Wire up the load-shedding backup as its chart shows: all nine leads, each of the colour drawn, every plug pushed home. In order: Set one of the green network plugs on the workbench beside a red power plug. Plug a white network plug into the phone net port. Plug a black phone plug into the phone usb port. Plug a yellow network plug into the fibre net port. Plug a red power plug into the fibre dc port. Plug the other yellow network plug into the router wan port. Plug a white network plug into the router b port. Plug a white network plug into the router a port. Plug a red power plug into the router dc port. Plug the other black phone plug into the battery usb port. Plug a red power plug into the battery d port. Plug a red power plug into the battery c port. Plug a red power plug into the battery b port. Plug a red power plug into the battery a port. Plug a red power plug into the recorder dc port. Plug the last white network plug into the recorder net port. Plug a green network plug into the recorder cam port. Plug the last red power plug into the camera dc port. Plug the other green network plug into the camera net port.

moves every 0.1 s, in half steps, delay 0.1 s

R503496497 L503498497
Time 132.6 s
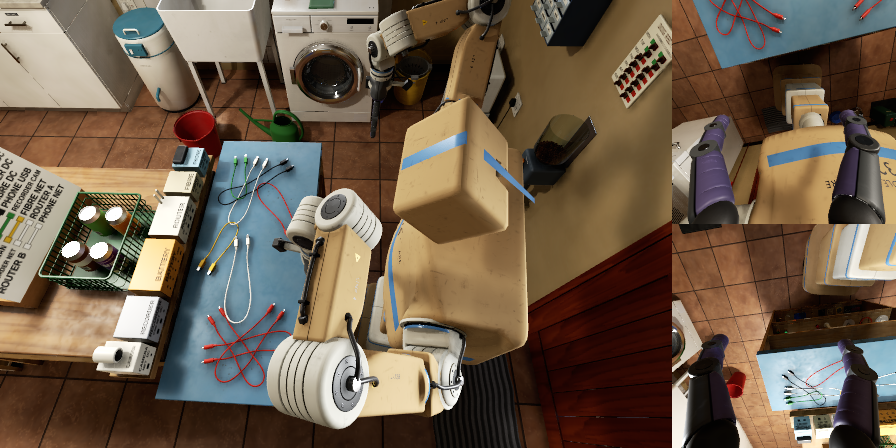C561 R527696451500600500477500403126t500426646i500574647e582617452 L489675314500600500523500597126t500575646i500426647e493608259

B500498495
B499493482
B497488466
B495482451
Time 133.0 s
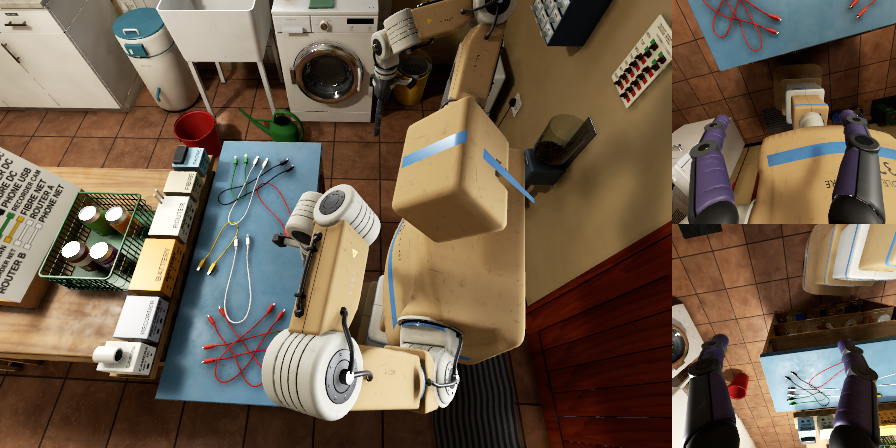C561 R532695453500600500474500404126t500426646i500574647e586617452 L488675317500600500526500597126t500575646i500426647e491608262

B494478439
B493476434
R501498498 B493475433
B494477437
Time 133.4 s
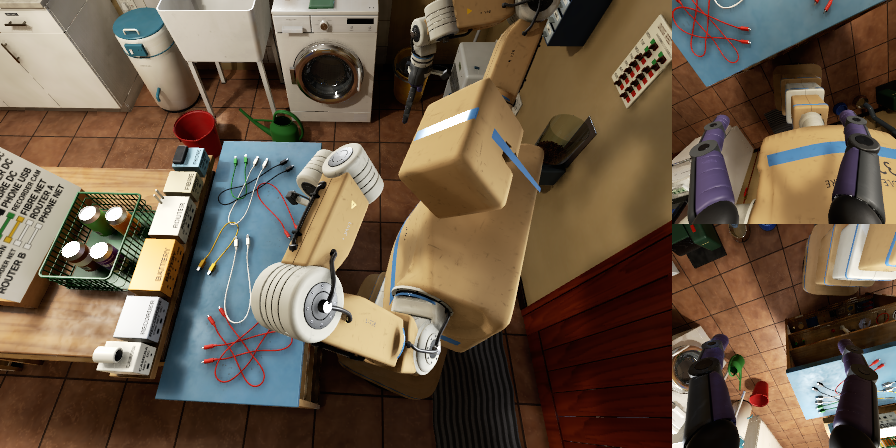C561 R560696465500600499457500410126t500426646i500574647e610617454 L493675339500600500543500590126t500575646i500426647e486608281

B495481447
B496485460
B498492478
B500496488
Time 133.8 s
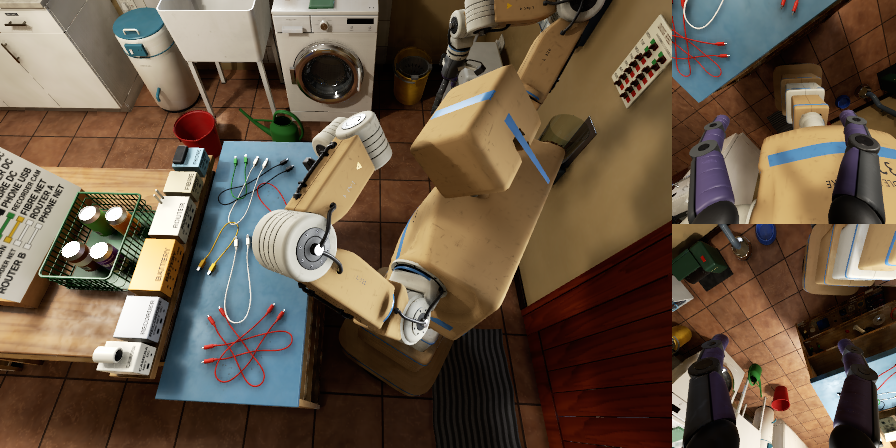C561 R582696470500600500444499417126t500426646i500574647e633616451 L498675355500600500555500583126t500575646i500426647e483608301

B504496483
B508493469
B510490454
B512486442
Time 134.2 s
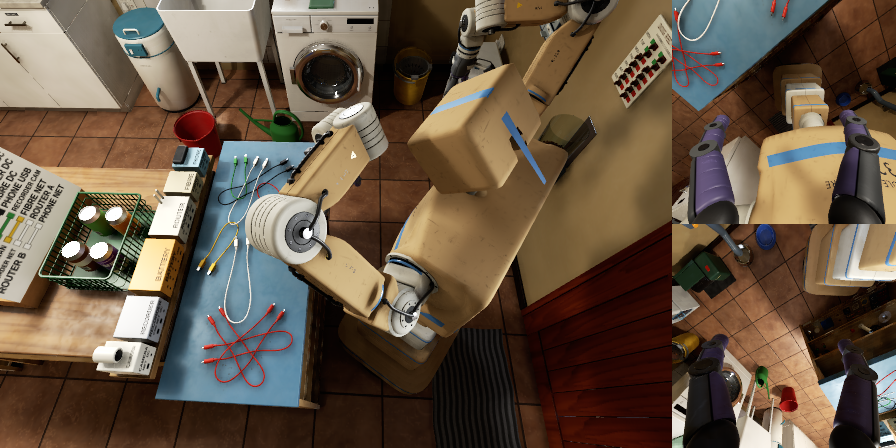C561 R590695471500600500439500421126t500426646i500574647e639616450 L498675362500600500561500579126t500575646i500426647e480608309

B514484433
B515484432
B514485437
B512487443
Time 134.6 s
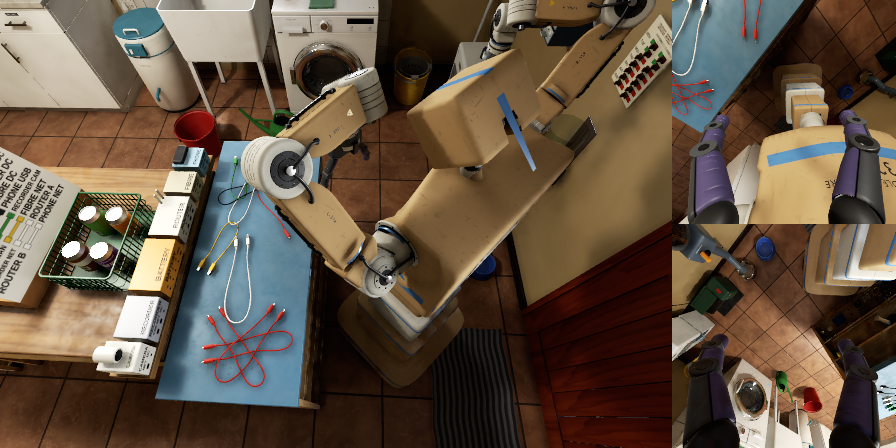C561 R613696474500600499425499434126t500426646i500574647e656617443 L502675385500600500575500566126t500575646i500426647e474608334

B509490456
B506494473
B504497487
B505500487
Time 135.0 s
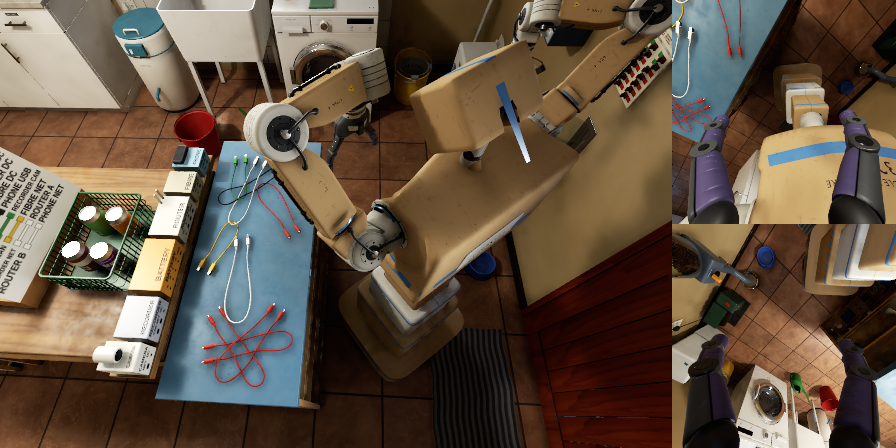C561 R627696473500600500418499443126t500426646i500574647e668617437 L506675397500600500582500557126t500575646i500426647e472608353

B510502473
B516502457
B522502444
B525503437
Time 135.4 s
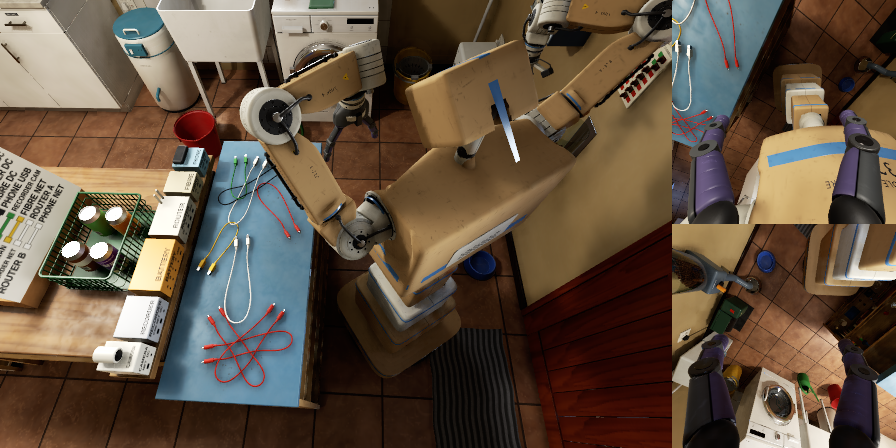C561 R633696471500600500413500451126t500426646i500574647e670616432 L506675406500600500587500549126t500575646i500426647e469608364

B526503433
B525503435
B523502442
B519502452
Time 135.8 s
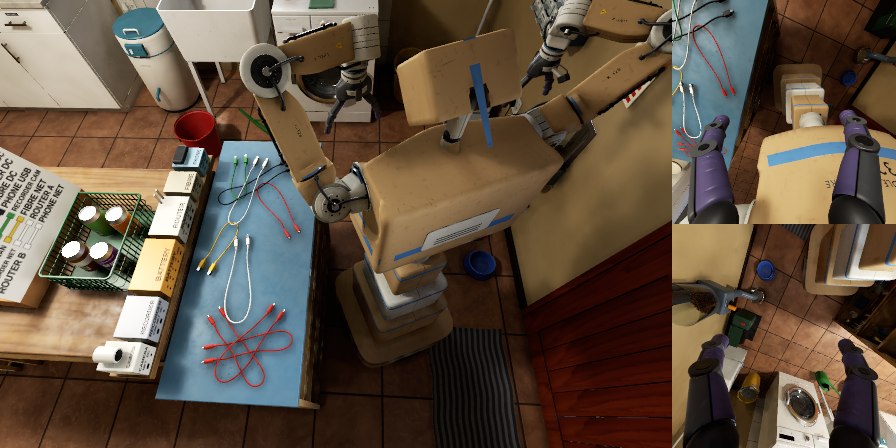C561 R646696465500600500405500469126t500426646i500574647e675617420 L508675427500600500595500531126t500575646i500426647e464608391

B513502467
B505501485
hold
hold
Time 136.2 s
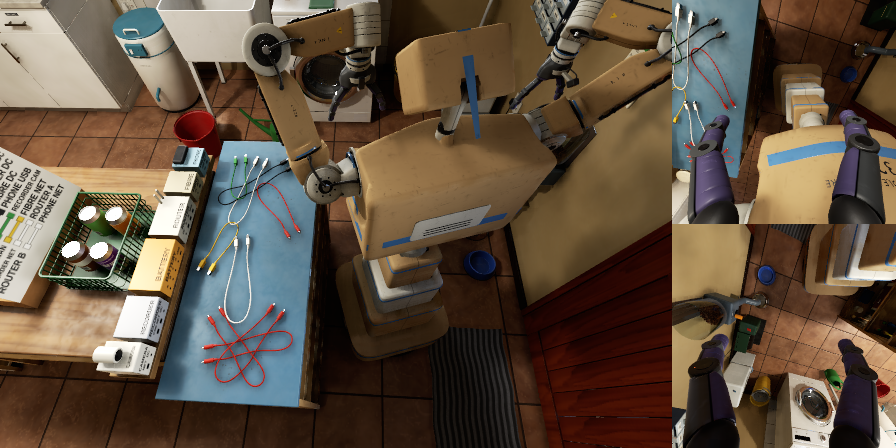C561 R651696462500600500403500477126t500426646i500574647e676617413 L511675435500600500597500524126t500575646i500426647e464608406

hold
hold
hold
hold
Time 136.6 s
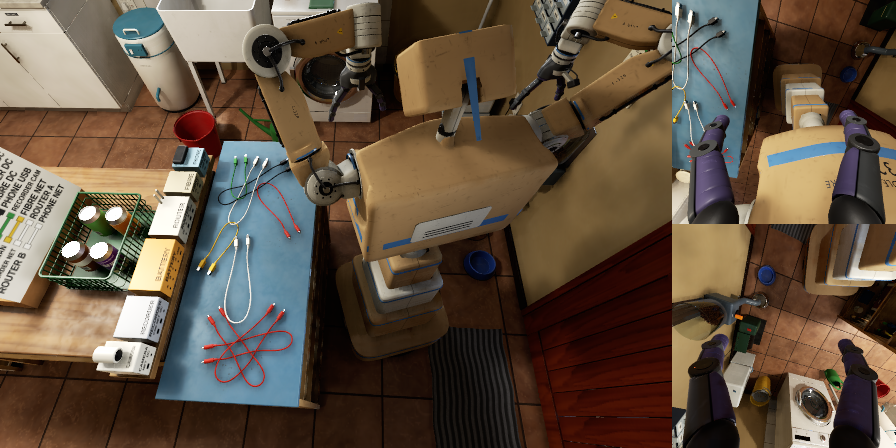C561 R651696462500600500403500476126t500426646i500574647e676617413 L511675434500600500597500524126t500575646i500426647e464608406

hold
L486506498500492500500t500496500i500505500e493500496
L472516502498480499500t500488500i500512500e482502490
L458524506497470497500t500488500i500512500e471504485
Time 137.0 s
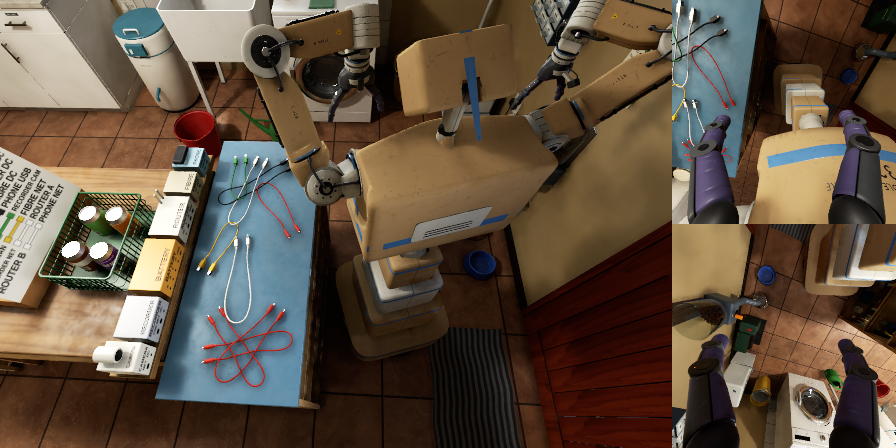C561 R651696462500600500403500476126t500426646i500574647e676617413 L509676435500600499596500528126t500572646i500429647e463608405

L447532509497462497500t500490500i500511500e465506482
L435540510497454497500t500493500i500511500e462508480
L426544512497446497500t500495500i500511500e455516482
L420548512497442497500t500495500i500511500e447530491
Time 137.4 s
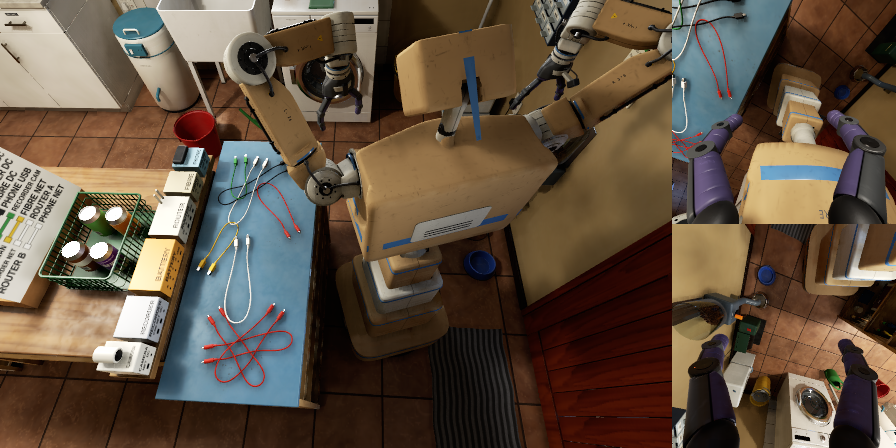C561 R651696462500600500403500476126t500426646i500574647e676616413 L497684437502600497583500555098t500558646i500444647e455610401

L415552516495438496500t500494500i500511500e447534491
L415552516495438496500t500493500i500511500e451532486
L413554514498436496500t500492500i500511500e448538486
L414554513500438497500t500492500i500512500
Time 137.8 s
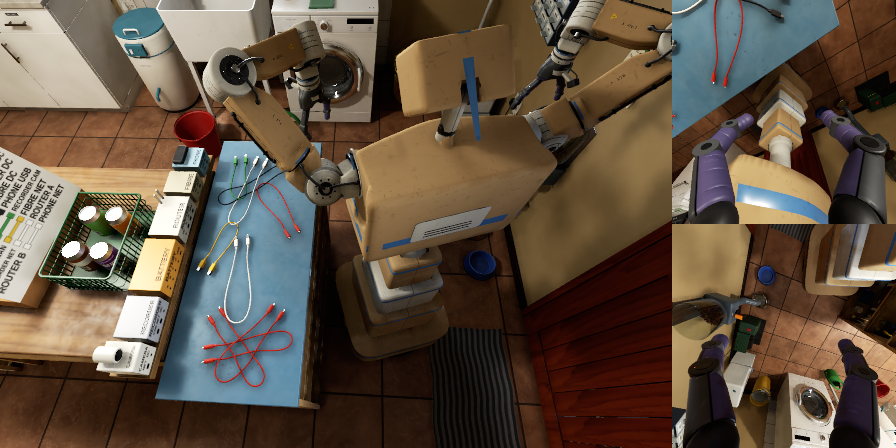C561 R651696462500600500403500476126t500426646i500574647e676617413 L479695441508600495550500587077t500551646i500457647e444616399

L413552514500436497500t500492500i500512500
L413552514500436494500t500492500i500512500
L413554514501436496500t500492500i500513500
L413554514501436496500t500489500i500512500
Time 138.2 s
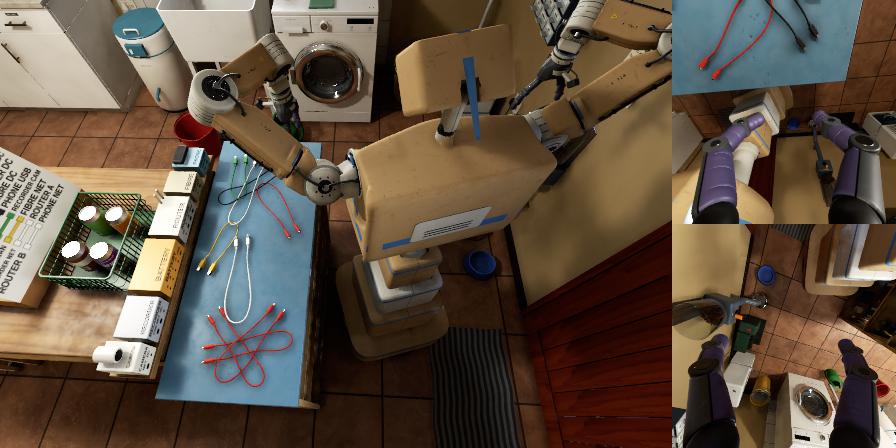C561 R650696462500600500403500476126t500426646i500574647e676617413 L461707445514599499504501600054t500541646i500471647e432627395

L416552514503438497500t500488500i500506500
L415554516503436497500t500487500i500504500
L415554516504436495500t500487500
L416552514505436497500t500494498i500511497
